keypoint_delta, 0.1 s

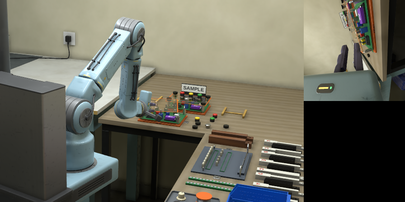R 26 685 2087, 54 27 80, -15 96 -22, 16. Base. Camera 775, 1 30 96, 100 -4 0

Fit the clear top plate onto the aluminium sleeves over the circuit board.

R536490492463513519465512514 B500500500
